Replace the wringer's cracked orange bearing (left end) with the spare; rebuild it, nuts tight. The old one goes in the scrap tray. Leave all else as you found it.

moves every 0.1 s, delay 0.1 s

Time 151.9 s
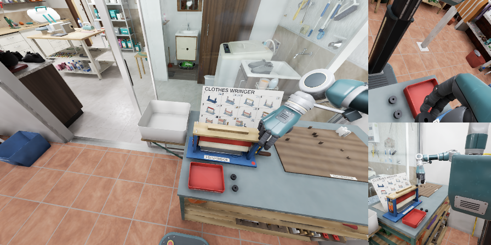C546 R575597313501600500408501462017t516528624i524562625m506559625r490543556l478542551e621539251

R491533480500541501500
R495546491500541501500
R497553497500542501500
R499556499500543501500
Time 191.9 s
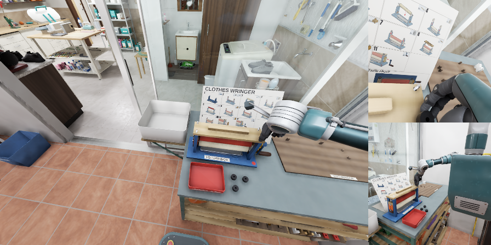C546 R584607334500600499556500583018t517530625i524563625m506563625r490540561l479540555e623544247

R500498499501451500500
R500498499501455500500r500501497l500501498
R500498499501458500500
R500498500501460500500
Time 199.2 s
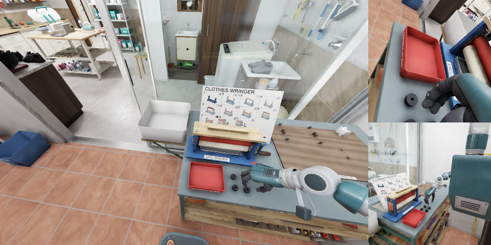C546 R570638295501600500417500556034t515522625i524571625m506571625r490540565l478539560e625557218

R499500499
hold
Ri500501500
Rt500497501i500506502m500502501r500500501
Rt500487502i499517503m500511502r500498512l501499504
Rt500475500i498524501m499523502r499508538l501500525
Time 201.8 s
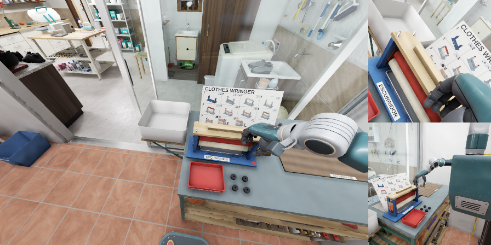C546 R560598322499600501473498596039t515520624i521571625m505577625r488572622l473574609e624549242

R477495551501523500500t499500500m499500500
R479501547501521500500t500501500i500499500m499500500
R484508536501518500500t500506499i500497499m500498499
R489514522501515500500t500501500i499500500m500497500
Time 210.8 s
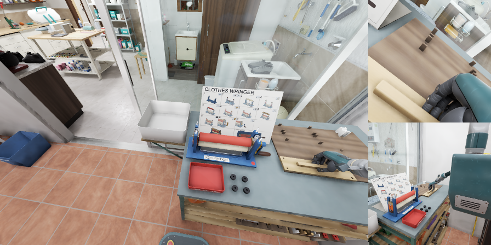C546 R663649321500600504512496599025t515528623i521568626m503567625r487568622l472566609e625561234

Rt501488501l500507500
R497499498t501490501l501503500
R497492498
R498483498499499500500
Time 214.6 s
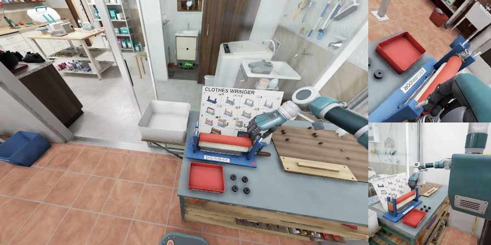C546 R585616340501600500400501492024t515527624i521565626m504566625r487567622l472569609e616556266

Rt500504500i500494500m500495500r500495500l500495500
Rt500504500i500494500m500495500r500495500l500495500
Rt500499500i500498500m500495500r500495500l500495500
Rt500499500i500499499m500494500r500495500l500495500
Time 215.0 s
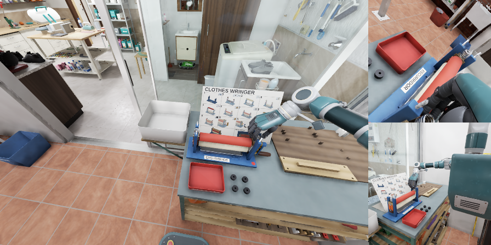C546 R585616340501600500400501492017t515529625i521561626m504561626r487560622l472562609e616556266

Rt500505498i500495498m500499499r500493500l500494500
Rt501511497i500494498r500495500
hold
Rt500509498m500499499
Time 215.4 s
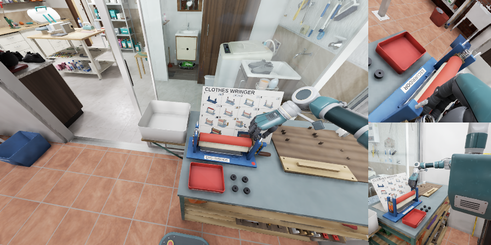C546 R585616340501600500400501493015t515531624i521560626m504561625r487555622l472556609e616556266

R499498499t500507499m500497499r500498499
R499494499
R499488499
R499483498500500500500
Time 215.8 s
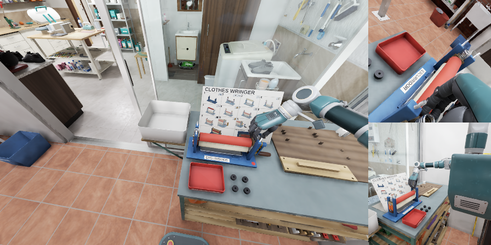C546 R585614340501600500400501492015t515530624i521560626m504561625r487554621l472556609e616555266

R499478498
R499470499
R499462499e499485502
R499463496
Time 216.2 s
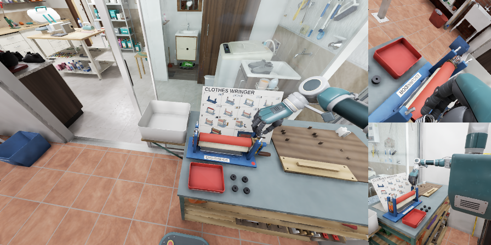C546 R585603340500600500400500493015t515530625i522560626m504561625r487553621l472556609e616551265

R501470490
R507482476
R513491462
R516498451
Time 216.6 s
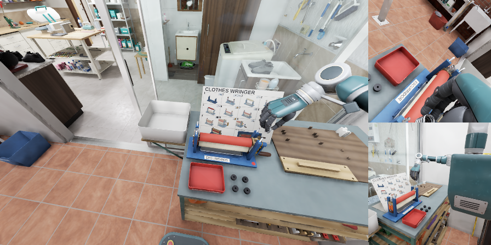C546 R588594331501600500400501493015t515530625i522560626m504561625r487553621l472556609e620549256

R517503448
R516515450t502509498i499494499
R514527456t502510497i499494498
R511540467t502509497
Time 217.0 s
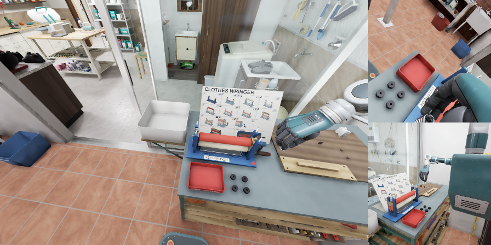C546 R595600312500600501400500493015t515531625i521560626m504561625r487553621l472556609e625553237

R507548476t501507498
R505553482i500494498
R504554484t500508498
R504555485t500509498
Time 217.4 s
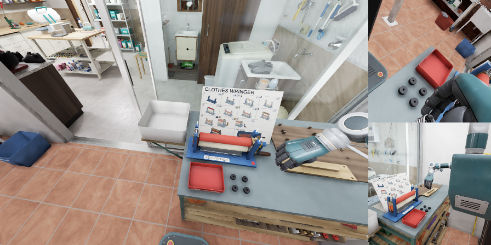C546 R598621303500600500400500492015t515530624i521560626m504561625r487553621l472556609e625556231

R503554487t501510497i499493498e501504502
R501552492t501511497
R500546498501500500500
R499536499
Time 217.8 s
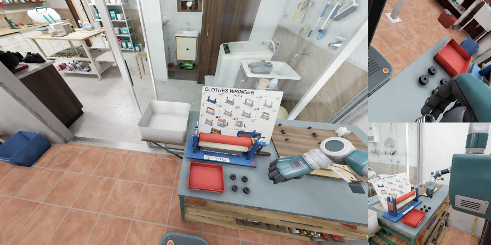C546 R599643300500600500400500492015t515531624i521560626m504561625r487553621l472556609e625559234

R499523499t501510498
R498514499
R498510499t500507499i500494499
Ri500494498
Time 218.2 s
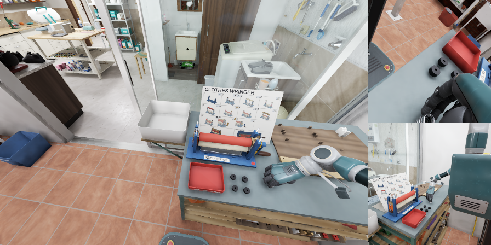C546 R599651300500600500400500492015t515531625i521560626m504561625r487553621l472556609e625561237

R499501499
Rt501509497
Rt501510497i499494498
Rt501508498i499495499
Rt500502500i500498500m500499500
Rt500499500i501500500m500501500r500501500l500501500
Rt500498500i500501500r500502500l500502500
Rt500498500i500502500m500502500r500503500l500503500
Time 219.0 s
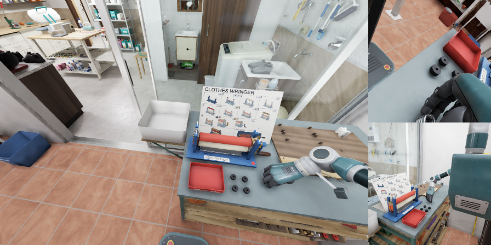C546 R599651300500600500400500492017t515529625i522561626m504562625r487554621l472557609e625561237

R499499499t500498500i500503500m500503500r500503500l500503500
Rt500495500i500507499m500506500r500507500l500507500
Rt500493500i500510499m500508500r500514500l500512500
Rt500495500r500514500
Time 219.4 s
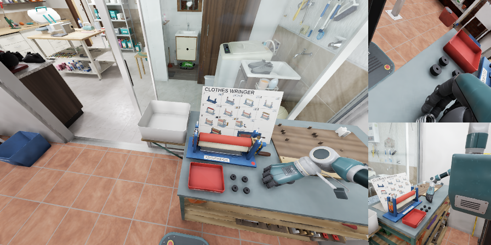C546 R599651300500600500400500492028t515524625i521567625m504567625r487561621l472564609e625561237

Rr500510501l500509500
Ri500501500
Rr500502500
R499498499
R499492499
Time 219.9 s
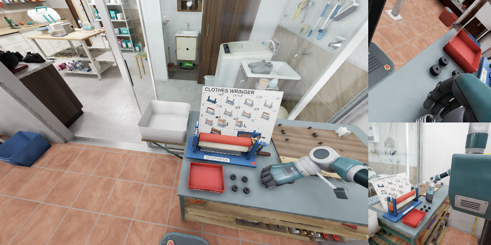C546 R599651300500600500400500492034t514522625i521571625m504571625r487571622l472573609e625561237

R499483499
R499471499
R497461500
R490456504
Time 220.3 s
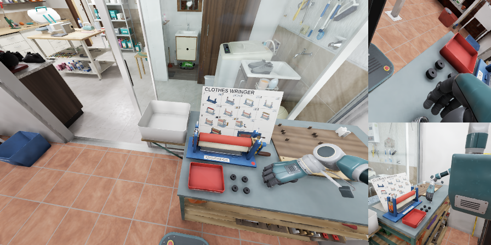C546 R599643300500600501400500492034t514522625i521571625m504571625r487572621l472573609e625559232

R483454509
R477453512
R474453514
R473453514
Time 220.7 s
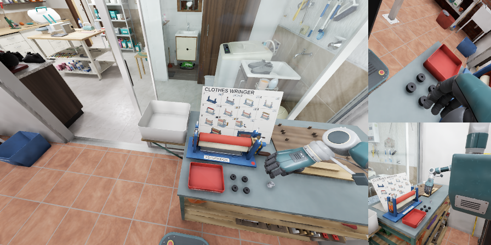C546 R592624304500600501400500493034t514522625i521571625m504571625r487572621l472573609e625556233

R472453515
R470455516
R466460518
R461469521
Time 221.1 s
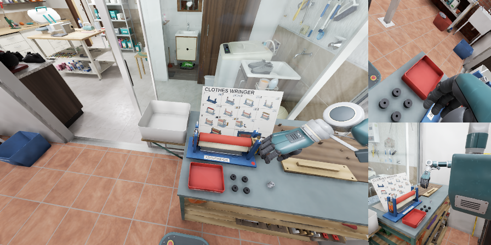C546 R581605311500600501400500493034t514522625i521571625m504571625r487572621l472573609e624554240

R456477525
R453487527
R452495527
R451499527e483482540
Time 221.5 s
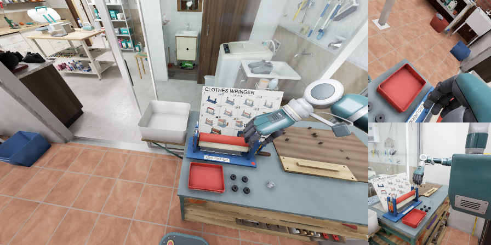C546 R563597322500600500400501493034t514522625i521571625m504571625r487572621l472573609e620553257

R451499528e480480542
R452498528e478488541
R451500527500500501500e475496541
R452500527
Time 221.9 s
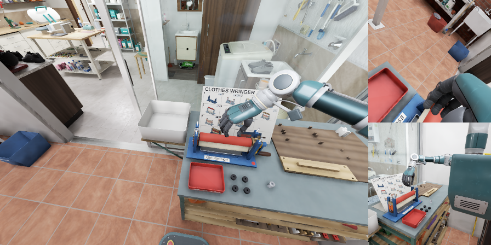C546 R544597333501600500400501493034t514522625i521571625m504571625r487572621l472573609e611547274

R452500527
R452499527
R454501525e467499533
R464506519
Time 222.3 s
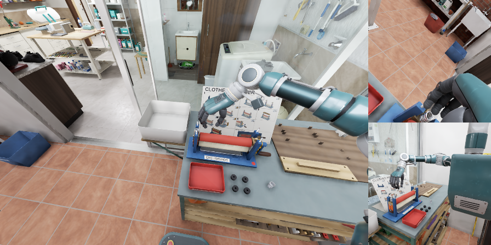C546 R525597345500600500400500492034t514522625i521571625m504571625r487572621l472573609e597546289

R475513513
R488524506
R496532502
R499532499e499516502
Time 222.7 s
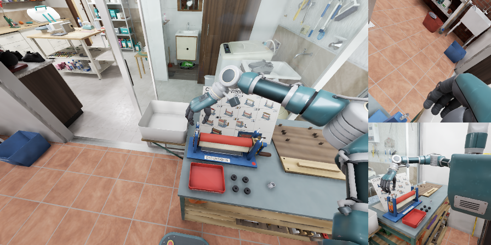C546 R516604350500600500400500493034t514522625i521571625m504571625r487572621l472573609e593551294

R499526499e500512501
R498519499e499508501
R498516498
R499508499
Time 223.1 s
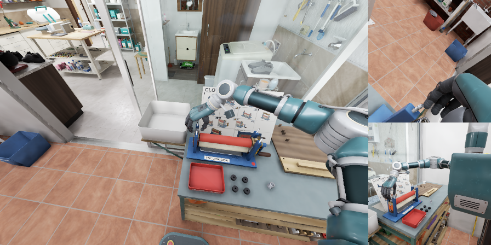C546 R516615350500600500400500492034t514522625i521571625m504571625r487572621l472573609e592555294

hold
R499499499
hold
hold
hold
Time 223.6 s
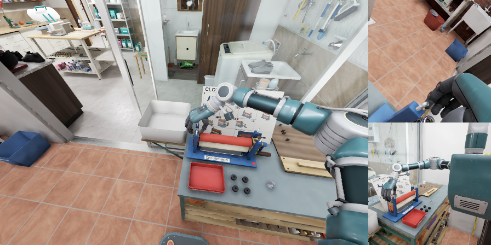C546 R516616350500600500400500492034t514522625i521571625m504571625r487572621l472573609e592555294

R500500501t501506500i500496500m500495500r500496500l500495500
R500500502
Rt500506500i500496500m500494500r500496500l501495500
Rt500505500i500496500m500494500r500496500l501495500
Rt500505500i500496500m500494500r500496500l500495500
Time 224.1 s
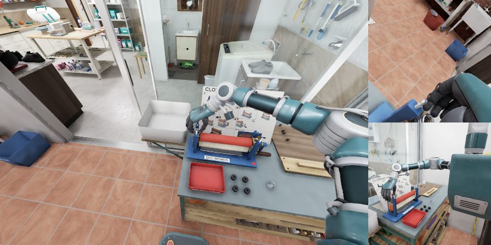C546 R516616351500600500400500493023t515528625i521567625m504565626r487568621l472568609e592555295

Rt500505500i500496500m500494500r500496500l500495500
Rt500503500i500496500m500494500r500496500l500495500
Rt500500499i500496500m500499499r500496500l500495500
Ri500495500r500496500l500495500
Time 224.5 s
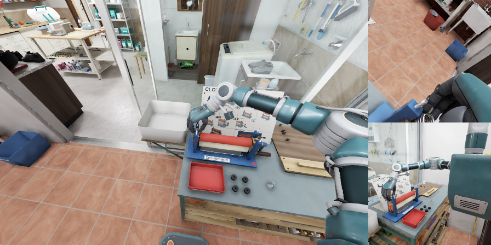C546 R516616351500600500400500492016t515530625i521563625m503560626r487563621l472562609e592555295

Rt500503499i499500500m501497499r500495500l500496500
Rt500509498i499499499m501496499r500494500
Rt501513497i499497498m500495499
Rt501513497i500495498
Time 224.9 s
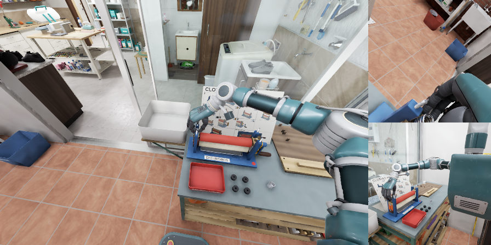C546 R516616351500600500400500492015t516531624i521562625m504560626r487557621l472557609e592555295

R499499499m500495498
R499494499t500509498i500495499
R499488499t499507498i500496499
R499483499
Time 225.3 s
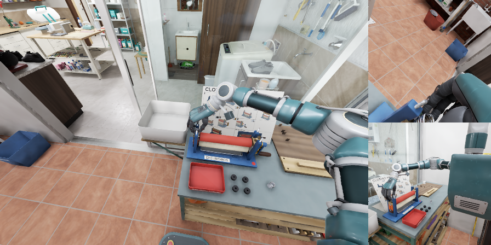C546 R516615351500600500400500492014t516532624i521562625m503560626r487555621l472557609e592554294

R499479499
R499469499e499483500
R499461498
R502463496
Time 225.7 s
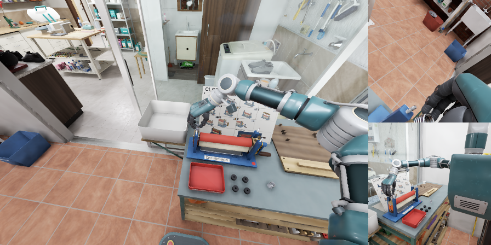C546 R517603351500600501400500492015t516531624i521562625m503560626r487555621l472557609e592547294

R507472493
R520483484
R533492475e528496475
R542497469
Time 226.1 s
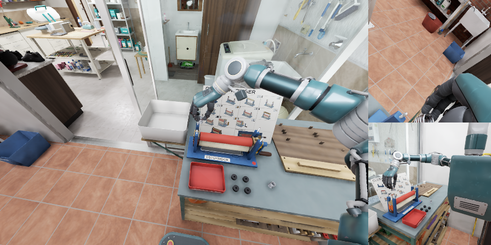C546 R523593346500600500400500493015t516531624i521562625m503560626r487555621l472557609e600544287

R545499466
R546501466t500510498
R545500467t500511497i500495499e530504456
R545500466e526501455
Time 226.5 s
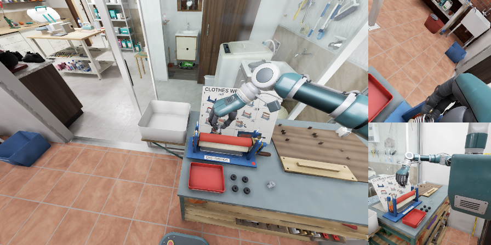C546 R541594333500600501400500493014t516532625i521562625m503560626r487555621l472557609e613547270

R545500466
R545505466m501494498
R544512468
R540524471
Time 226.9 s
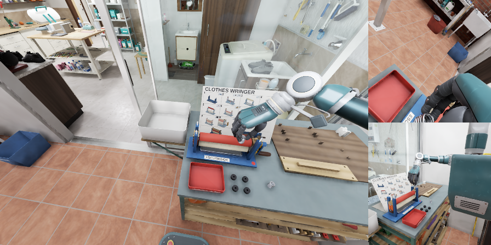C546 R560595320499600501400499493014t516532625i522562625m504560626r487555621l472557609e622549251

R535534474
R529542478500500499500t499508498m500494498
R525547481t499507498i499496499m500495498
R523549483e503507482
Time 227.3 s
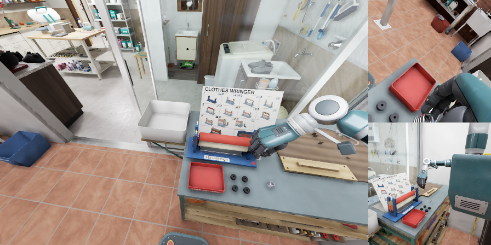C546 R575610310500600501400500493014t516532625i522562625m504560626r487555621l472557609e625555239

R522549483e502504486
R520549484t500508498
R517549487t500510497
R510547492i500495498m500495498
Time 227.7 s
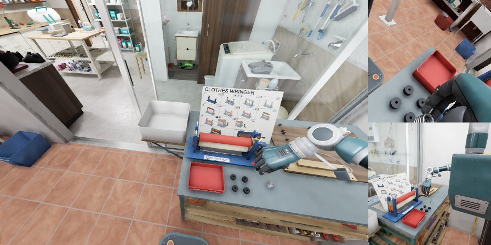C546 R584631303500600500400500493015t515531625i521562625m504560626r487555621l472557609e625558235

R502544497t500511497
R498534499
R498524499
R499515499
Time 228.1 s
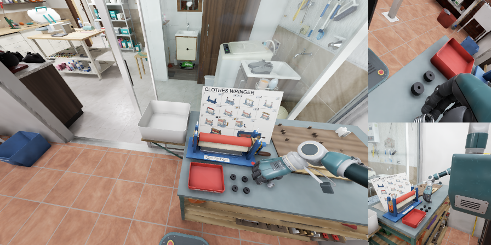C546 R585648302500600500400500492014t515532624i521561625m503560626r487555621l472557609e624561239

R499510499500501500500t499507498i500497499
hold
R499502499t499508498
Rt500509498i499496499
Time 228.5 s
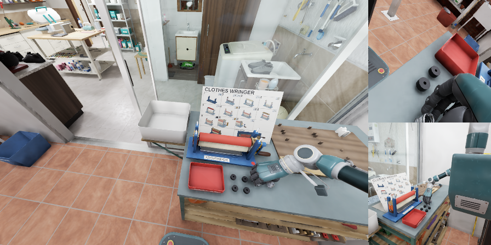C546 R586651302499600500400499493014t515531624i522561625m503560626r487555621l472557609e624562240

Rt500510497
R499499499t500511497i499495499
hold
hold
Rm501495498
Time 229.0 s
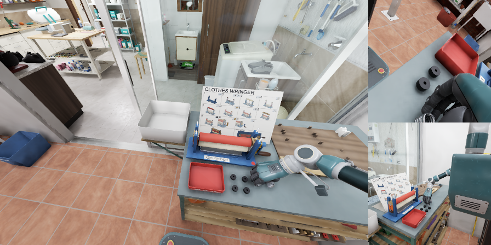C546 R586651302499600500400500493014t515532624i521562625m504560626r487555621l472557609e624562240

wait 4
Rt500510497
Rt500505499i500498499m500498499
R499501499t500499500i500501500m500501500
Rr500501500l500501500
R498501500t500498500i500502500m500502500r500502500l500502500
Rt500498500i500502500m500502500r500503500l500503500
Rt500497500i500503500m500503500r500504500l500504500
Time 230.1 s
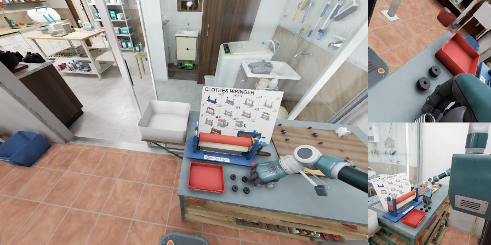C546 R585651302500600500400500493019t515529625i521564625m504562626r487557621l472559609e624562240

R499499499t500494500i500506500m500508500r500511500l501510500
Rt500496500i500504500m500507499r500511500l500509500
Ri500503500r500509500l500510500
Rm500501499
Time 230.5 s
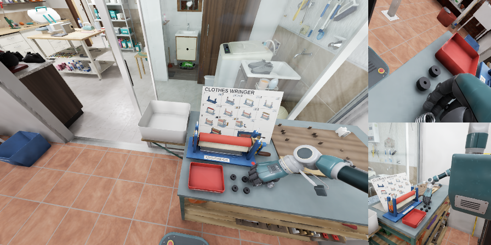C546 R586651302500600500400500493030t515525625i521569625m503570625r487568621l472569609e624562240

Rl500503500
hold
R499495499
R499487499
R499475499
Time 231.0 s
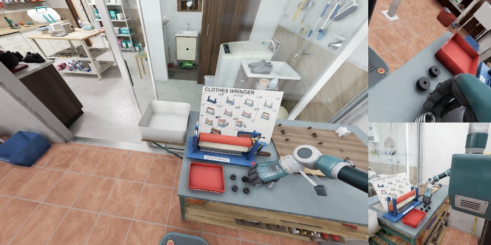C546 R586650302500600500400500493030t515524625i521569625m503570625r487569621l472572609e624562239

R498464499
R494455503500501500500
R487452507500502500500
R480451512500503500500
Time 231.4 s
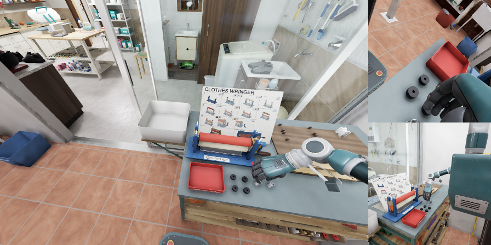C546 R584635303500600501400500494030t515524625i521569625m503570625r487569621l472572609e625558235

R476451515500503500500
R475451516500503500500
R475451515500503500500e499490515
R472453517500503500500
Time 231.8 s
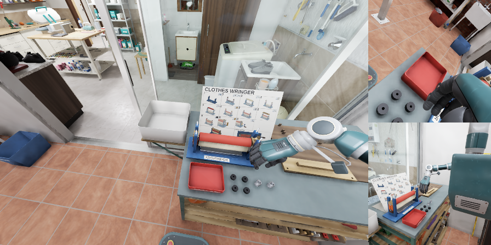C546 R575615310500600501400500499030t515524625i521569625m503570625r487569621l472572609e625555239

R468458520500503500500
R462468524499503500500e492490534
R458477528500504500500e489488539
R454487531500504501500
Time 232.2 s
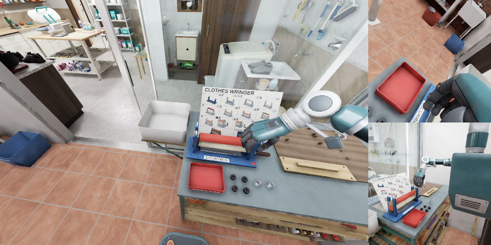C546 R562599319500600500400500503030t515524625i521569625m503570625r487569621l472572609e622550252

R453494531500503501500
R453499531500503500500
R453500531501503500500
R452500531501503500500e474496542
